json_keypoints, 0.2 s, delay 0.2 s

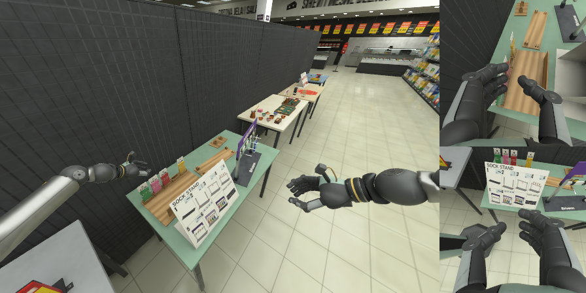R 472 -188 480, 31 65 -69, 94 -33 11, 21, tips 0 -20 145, 23 18 147, 0 18 146, -23 18 147. L 643 497 326, 76 -15 -63, -31 -94 -15, 17, tips 0 18 145, 23 -16 146, 0 -16 146, -23 -16 146. Base. Head 9 36. Camera 140 14 897, 80 12 -59, 15 -99 0
{"right": {"points": [434.6, -266.1, 563.1, 452.3, -180.8, 478.0, 490.9, -194.4, 482.4], "thumb": [0.0, -20.4, 144.9], "index": [23.0, 18.4, 146.9], "middle": [0.0, 18.5, 146.4], "ring": [-23.0, 18.4, 146.6]}, "left": {"points": [552.4, 514.6, 402.3, 637.8, 479.8, 323.4, 649.0, 514.1, 328.9], "thumb": [0.0, 18.0, 144.7], "index": [23.0, -15.8, 146.1], "middle": [0.0, -16.2, 146.4], "ring": [-23.0, -16.3, 146.1]}, "base": [0.0, 0.0, 0.000], "head": [0.150, 0.631]}

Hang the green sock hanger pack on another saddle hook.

{"right": {"points": [434.8, -266.1, 562.9, 452.4, -180.7, 477.9, 491.3, -194.4, 482.3], "thumb": [0.0, -20.2, 144.9], "index": [23.0, 18.5, 147.0], "middle": [0.0, 19.1, 147.1], "ring": [-23.0, 18.6, 146.7]}, "left": {"points": [513.1, 589.2, 346.2, 596.1, 548.4, 267.6, 608.8, 582.9, 271.7], "thumb": [0.0, 17.8, 144.7], "index": [23.0, -15.3, 145.6], "middle": [0.0, -16.6, 146.2], "ring": [-23.0, -16.4, 146.1]}, "base": [0.1, -0.1, 0.000]}
